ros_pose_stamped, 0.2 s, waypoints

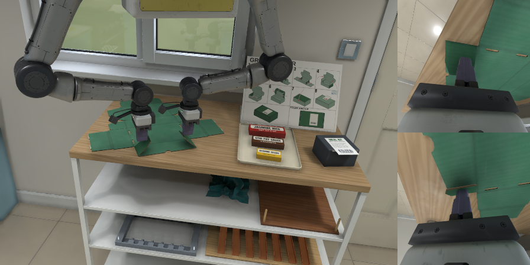R 79 -77 55, 0 1 -100, 100 0 0, 0. L 79 101 55, 0 -1 -100, 100 0 0, 0. Base. Camera -960 308 659, 81 -34 -48, -35 -93 6
right_pose: {position: {x: 0.0791, y: -0.0772, z: 0.0551}, orientation: {x: -0.708, y: -0.706, z: -0.002, w: 0.003}}
right_gripper: {position: 0.0000}
left_pose: {position: {x: 0.0789, y: 0.1007, z: 0.0548}, orientation: {x: 0.706, y: 0.708, z: -0.004, w: 0.003}}
left_gripper: {position: 0.0000}
base: {forward: 0.0000, left: 0.0000, turn_left: 0.000}

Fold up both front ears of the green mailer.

right_pose: {position: {x: 0.0799, y: -0.0657, z: 0.0341}, orientation: {x: -0.708, y: -0.706, z: -0.006, w: 0.009}}
left_pose: {position: {x: 0.0797, y: 0.0907, z: 0.0338}, orientation: {x: 0.706, y: 0.708, z: -0.008, w: 0.011}}
